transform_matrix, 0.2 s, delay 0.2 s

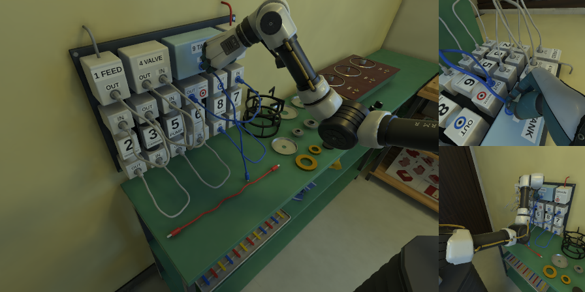R 618 -474 1178, 54 -53 -66, 58 80 -17, 0, tips 14 42 123, 17 51 126, 6 44 68, -10 40 60, -21 40 54. Base. Camera 436 169 1481, 17 -72 -67, -97 -24 1
matrix: -0.616 0.576 0.537 0.618 0.289 0.800 -0.526 -0.474 -0.733 -0.169 -0.659 1.178; gripper: 0.000; thumb: 0.014 0.042 0.123; index: 0.017 0.051 0.126; middle: 0.006 0.044 0.068; ring: -0.010 0.040 0.060; little: -0.021 0.040 0.054
base: 0.000 0.000 0.000

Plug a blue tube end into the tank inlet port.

matrix: -0.606 0.579 0.546 0.631 0.282 0.798 -0.533 -0.486 -0.744 -0.169 -0.647 1.181; thumb: 0.021 0.080 0.100; index: 0.026 0.009 0.096; middle: 0.006 0.044 0.063; ring: -0.010 0.040 0.058; little: -0.021 0.041 0.052
